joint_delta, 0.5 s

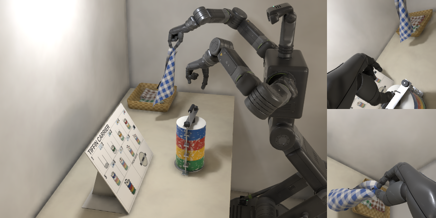R joints 129 36 -100 96 76 -78 67, 554 -151 428, 20 -2 -98, 97 -10 21, 0, tips 17 39 123, 20 53 124, 6 45 63, -11 43 56, -22 42 51. L joints 136 71 -99 125 101 -71 30, 378 222 384, 8 -4 -100, -88 47 -9, 36, tips 15 -11 124, 15 -82 126, 7 -43 74, -10 -40 66, -22 -39 60. Torso joints 301. Base. Camera 202 1625 954, 20 -87 -44, -97 -22 0

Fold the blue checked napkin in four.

R496496499491499504496500t501517493i500484493m500500500r500500500l500500501 L495496497493498503497501t500500500i500500500m500500500r500500500l500500500 B372533352
